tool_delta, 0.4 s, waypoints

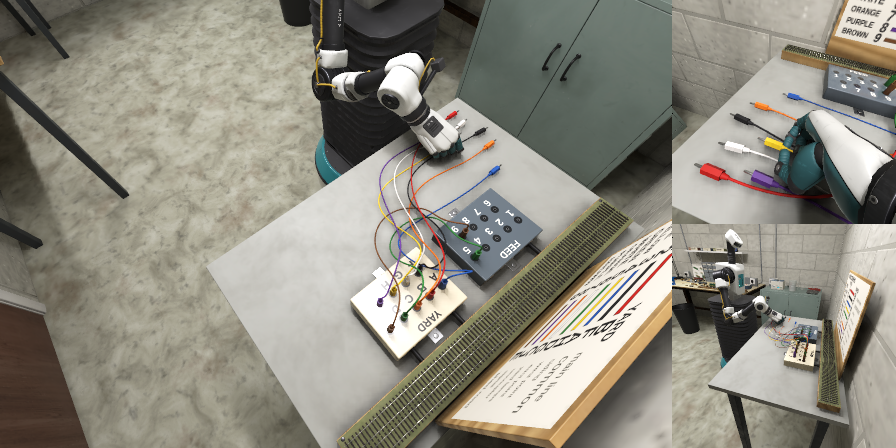R 255 700 602, 37 89 28, 61 0 -79, 0, tips 18 40 103, 19 56 105, 6 44 69, -10 40 62, -21 40 56. Base. Camera 694, -4 88 47, 100 5 0

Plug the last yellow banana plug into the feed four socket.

R516500472500500500500t500502501i500497501m500500495r500501495l500500497 B500500500
